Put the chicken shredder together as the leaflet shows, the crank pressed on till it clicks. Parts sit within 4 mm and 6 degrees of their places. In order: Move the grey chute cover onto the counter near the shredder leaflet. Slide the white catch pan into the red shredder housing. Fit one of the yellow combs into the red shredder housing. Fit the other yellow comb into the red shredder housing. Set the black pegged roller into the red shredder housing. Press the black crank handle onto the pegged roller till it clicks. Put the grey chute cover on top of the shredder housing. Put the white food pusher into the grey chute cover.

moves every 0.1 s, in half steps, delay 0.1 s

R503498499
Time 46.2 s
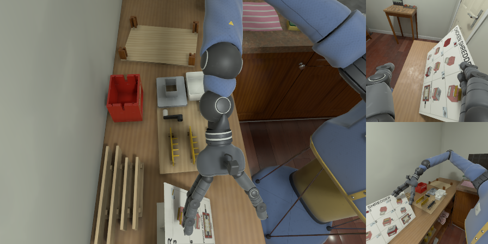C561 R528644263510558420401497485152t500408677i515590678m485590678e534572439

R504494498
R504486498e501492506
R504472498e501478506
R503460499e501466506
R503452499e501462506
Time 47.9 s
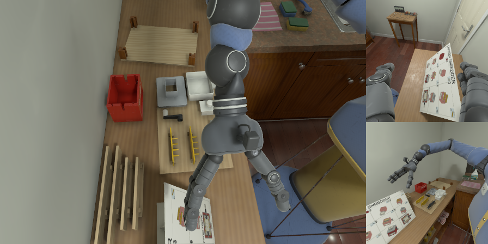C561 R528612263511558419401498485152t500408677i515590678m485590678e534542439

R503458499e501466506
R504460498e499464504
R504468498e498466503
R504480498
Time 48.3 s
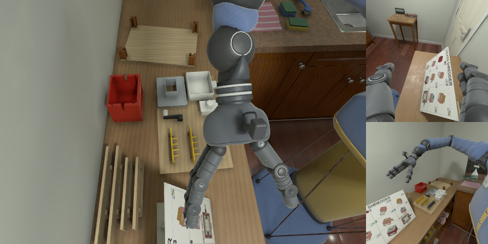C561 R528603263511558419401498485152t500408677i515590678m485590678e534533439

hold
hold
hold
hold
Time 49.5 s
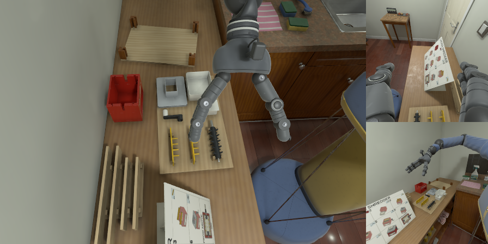C561 R531601304498558419400497501152t500408677i515590678m485590678e561530472

B479481464
B489491482
hold
hold
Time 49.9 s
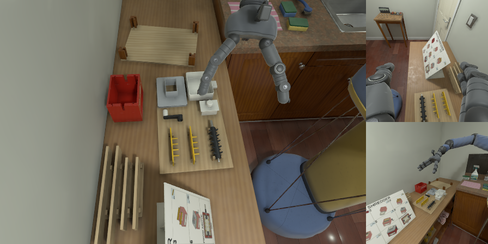C561 R536601323491558419400497509152t500408677i515590678m485590678e581529491

hold
hold
hold
hold
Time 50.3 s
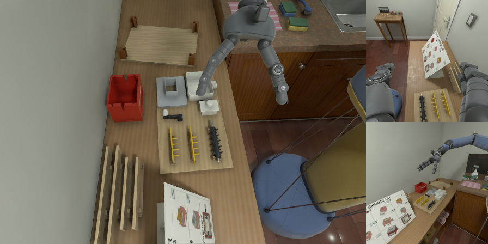C561 R535601324491558419400498509152t500408677i515590678m485590678e583530493

hold
hold
hold
hold
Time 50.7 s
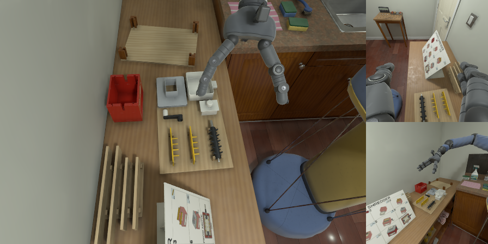C561 R535601323491558419400498509152t500408677i515590678m485590678e583530492

R513504513503502499500t500508500i500492500m500492500
R516514527503506499500t500512500i500488500m500488500
R487528537507514500500t500511500i500489500m500489500
R449540541513524499500t500509499i500490499m500490499
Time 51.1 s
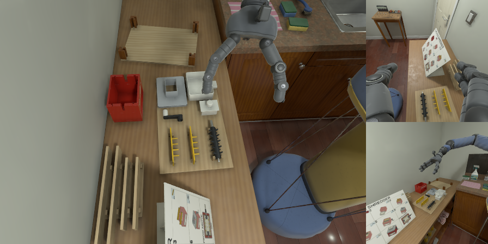C561 R536604327489559420401498512140t500418677i515580679m485580679e585531495

R413542534521534502500t500507499i500489499m500489499e485478478
R394540526524544507500t500506500i500489500m500489500e469458456
R389534527527552510500t500506500i500495500m500495500e462448441
R395532536524558514500t500507500i500495500m500495500e459448435
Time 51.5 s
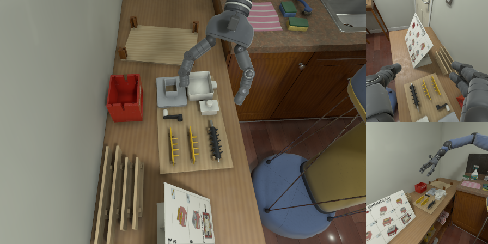C561 R517613335469569434407493536118t500427677i515567678m485567678e582528491

R409534558522560517500t500508500i500496500m500496500
R428538577521560519500t500500501i500496500m500496500e460492455
R453544596518560519500t500510501i500487500m500487500e465512470
R473548607517558518500t500502500i500499500m500499500e464534481
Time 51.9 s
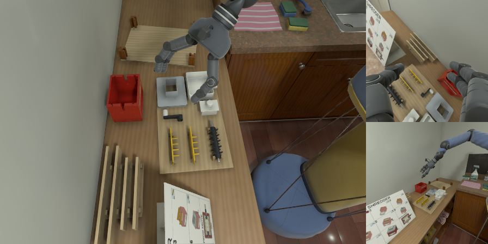C561 R498621349441572464431477568108t500433677i515563678m485563678e575521480

R487550611511552517500t500504499i500498500m500498500
R491552612506544513500t500498499i500505500m500505500
R496554612498536503500
R500558613490528493500i500503500m500503500e549562578
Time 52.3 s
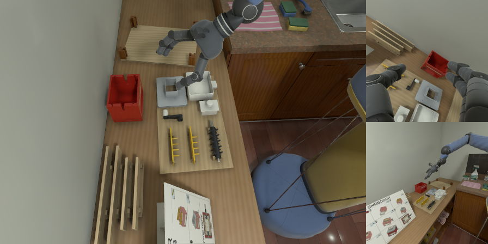C561 R494632373427567489459469586101t500437677i515560678m485560678e571528480

R507564613485520486500e576574600
R513570607482516483500e588584603
R518580596482516481500e584586591
R525590581482516481500e574580573
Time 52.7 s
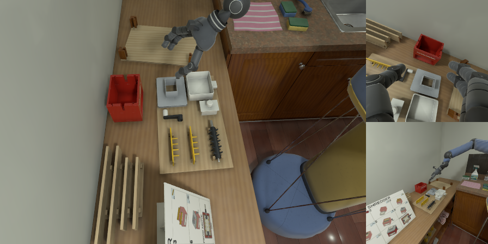C561 R496647396432573491470483594103t500436677i515562678m485562678e584542498

R538598559483516482500e556570553
R547604538487516484500e536562536
R527608520491516489500e498546506
R499610509494516491500
